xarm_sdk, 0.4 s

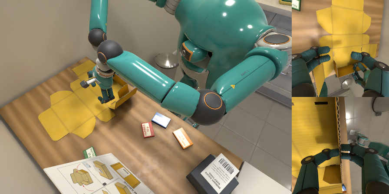R 443 -236 50, -15 4 -99, -97 -18 14, 0, tips 0 -9 128, 12 6 130, -12 6 130. L 579 -87 158, 26 -32 -91, 9 -93 35, 47, tips 0 33 130, 12 -31 131, -12 -31 131. Base. Camera 645 347 655, -34 -49 -80, -83 56 1
right.set_servo_cartesian([443.3, -235.7, 50.4, 171.9, 4.0, -79.8])
right.set_gripper_position(0)
right.move_thumb(0.0, -9.2, 128.3)
right.move_index(11.5, 5.8, 129.6)
right.move_middle(-11.5, 5.7, 129.8)
left.set_servo_cartesian([579.1, -87.0, 158.3, 159.0, -12.2, 9.9])
left.set_gripper_position(314)
left.move_thumb(0.0, 32.6, 129.8)
left.move_index(11.5, -30.9, 130.7)
left.move_middle(-11.5, -31.2, 131.0)
base.move(0.0, 0.0, 0.0)

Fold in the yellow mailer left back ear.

right.set_servo_cartesian([430.3, -224.4, 50.7, 171.6, 3.9, -74.7])
right.move_thumb(0.0, 6.4, 116.4)
right.move_index(11.5, -6.6, 122.6)
right.move_middle(-11.5, -7.3, 121.9)
left.set_servo_cartesian([564.6, -32.6, 114.0, 158.0, -5.3, 12.9])
left.set_gripper_position(318)
left.move_thumb(0.0, 32.9, 129.9)
left.move_index(11.5, -30.4, 130.7)
left.move_middle(-11.5, -31.4, 131.2)
base.move(0.1, -0.1, 0.0)
